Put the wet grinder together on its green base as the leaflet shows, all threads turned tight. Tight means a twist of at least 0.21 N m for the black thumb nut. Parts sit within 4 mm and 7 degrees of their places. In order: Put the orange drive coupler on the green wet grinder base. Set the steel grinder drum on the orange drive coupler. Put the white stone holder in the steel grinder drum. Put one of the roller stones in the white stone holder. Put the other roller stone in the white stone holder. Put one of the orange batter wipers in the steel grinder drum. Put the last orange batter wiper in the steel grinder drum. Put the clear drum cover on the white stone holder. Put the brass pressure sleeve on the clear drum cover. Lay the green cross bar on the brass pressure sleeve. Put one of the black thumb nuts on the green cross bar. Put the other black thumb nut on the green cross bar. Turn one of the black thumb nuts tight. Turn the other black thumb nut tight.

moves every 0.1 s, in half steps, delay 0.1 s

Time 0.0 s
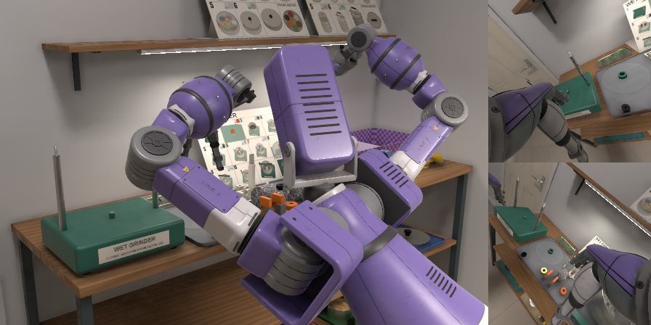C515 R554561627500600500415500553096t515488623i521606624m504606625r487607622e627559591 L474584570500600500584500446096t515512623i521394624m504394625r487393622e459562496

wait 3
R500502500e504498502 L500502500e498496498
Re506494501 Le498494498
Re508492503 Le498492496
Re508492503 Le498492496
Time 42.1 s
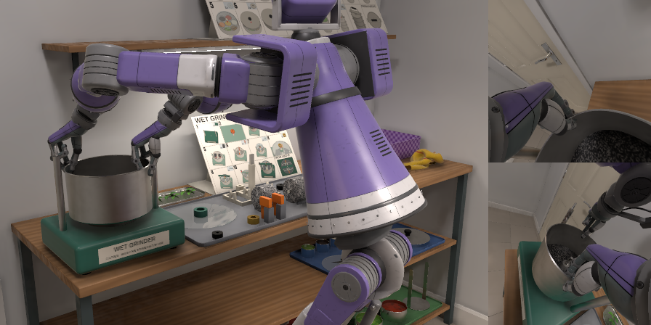C515 R437597597500600500401500512000t515540625i523554625m507554625r490543555e510546652 L383596604500600500599500489000t515461624i524449626m508449624r490457556e431525532

Ri500502500m500502500 Lt500501500i500498501m499498500
Rt500500499i500503500m500503500 Li500496501m500497500
Rt500501499i500504500m500503500 Lt500501499i500496501m500497500
Rt500497498i500506500m500506500r500499502 Lt500504499i500495499m500494500r500501502
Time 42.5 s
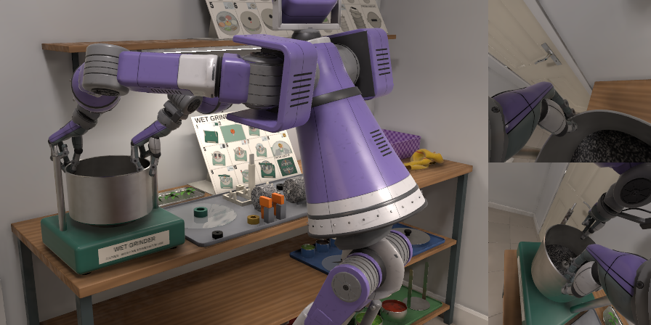C515 R437597597500600500401500512007t515535625i523556625m507556625r490543555e510546652 L383597604500600500599500488001t515463624i524448626m507446624r490457556e431526532

Rt500495498i500507500m500506500r500499505 Lt500512500i501483499m500489501r500501505
Rt500495499i500504501r500497506 Lt500517500i500480499m499485501r500503507
Rt500497500r500498507 Lt500518501i500482500m499483501r500502507
Rt500500501r500499505 Lt500517500i499484500m499483500r500501505
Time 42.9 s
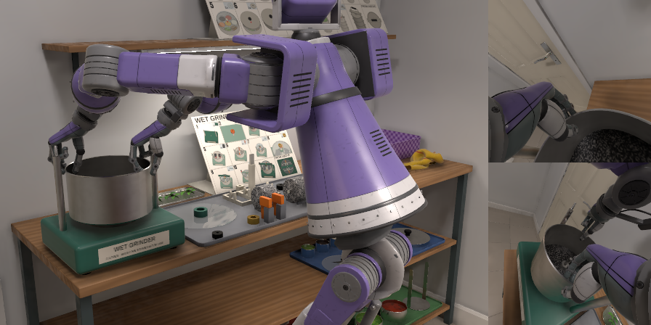C515 R437597597500600500401500512017t515530624i523563625m507562625r490541561e510546652 L383597603500600500599500488028t515476624i525432625m507433625r490459561e431526532

Rr500500504 Lt500509500r500500503
Rt500501500
Lr500500501
Rr500500501
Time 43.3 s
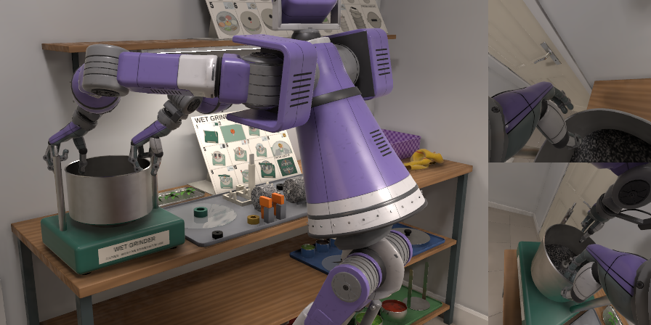C515 R437597597500600500401500512016t515531624i523562626m507562625r490540566e510546652 L383597603500600500599500488053t515488624i524419625m506419625r490460566e431526532

L500498500
R500498500
hold
R500494500 L500496500
R500486500 L500484500e500488500
R500472500 L500470500e502478496
R502450500 L502446500e503470490
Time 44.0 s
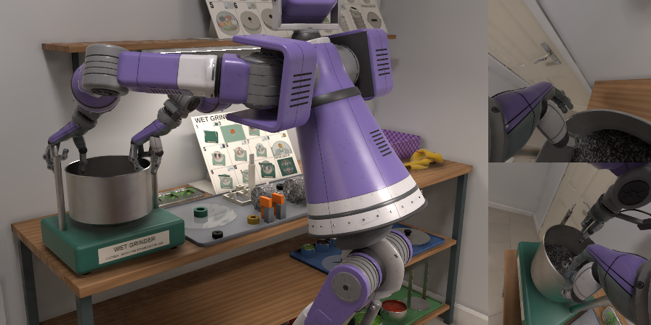C515 R437595597500600500401500512016t515531624i523562626m507562625r490540566e510544653 L383595603500600500599500488053t515488624i524419625m506419625r490460566e431523532

R504432504 L504432502e503468492
R516428518500502500500 L518432514e504468502
R532434537500504500500 L535448528e505472511
R551444559500508500500 L560466547e507476527
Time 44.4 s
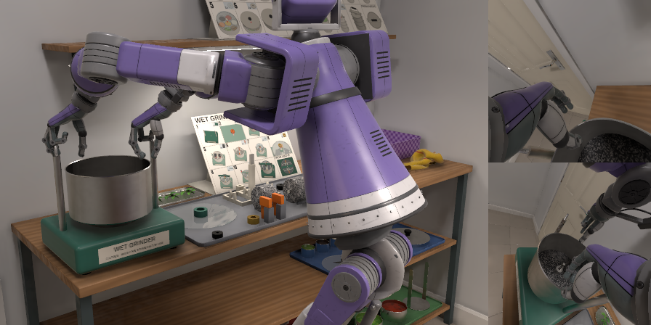C515 R440580600500600501401500513016t515531624i523562626m507562625r490540566e512537657 L386581606500600500599500488053t515488624i524419625m506419625r490460566e432517531

R565454573500508500500 L579482559e509480541
R573466578500508498500 L590500566500498500500
R576474582500510498500e587482560 L592512568
R576478584500510498500e593484554 L586518565
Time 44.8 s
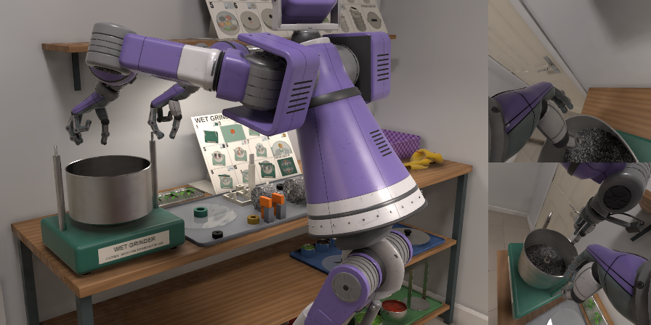C515 R452573614500600500402500518016t515531624i523562626m507562625r490540566e527533669 L401580617500600500599500489053t515488624i524419625m506419625r490460566e434515542

R576482586500510498500e600488549 L575518556500498500500
R578488584500510498500e606494542 L555516540
R576488584500510500500e611494536 L535510528
R571490576500510500500e605496524 L516504512
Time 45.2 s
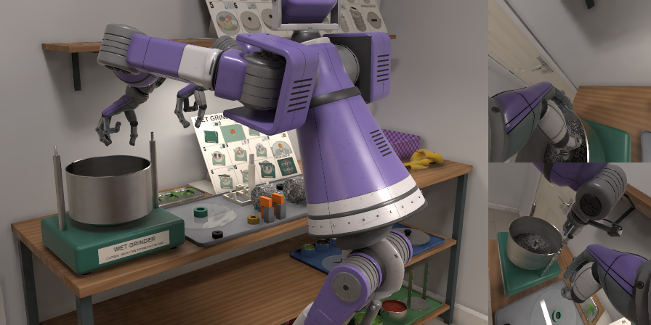C515 R468570631500600500403500525016t515531624i523562626m507562625r490540566e549531678 L415583627499600500600501490053t515488624i524419625m506419625r490460566e437516552

R564494569500508498500e596498515 L506504503
R546494551502506498500e571496508 L500498500
R530498533500504498500
R514498515
